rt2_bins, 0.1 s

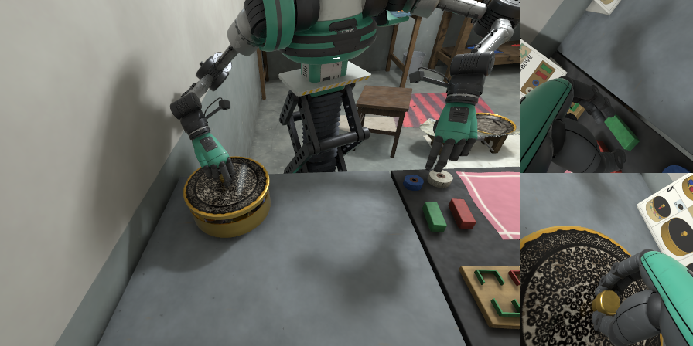R 264 -455 116, 0 -1 -100, 95 31 -1, 15, tips 15 33 123, 24 63 125, 6 63 124, -10 43 56, -22 42 51. L 463 50 152, -1 0 -100, -71 70 0, 40, tips 15 -19 125, 24 -74 126, 7 -75 125, -10 -40 66, -21 -39 60. Base. Camera 838 -465 586, -75 15 -64, 29 95 -12

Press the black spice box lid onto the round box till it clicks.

0 127 128 125 129 128 128 253 128 128 128 128 128 128 128 128 128 128 128 128 128 128 128 128 128 128 128 128 128 149 128 128 128 128 128 128 128 128 128 128 128 128 128 128 128 128 128 128
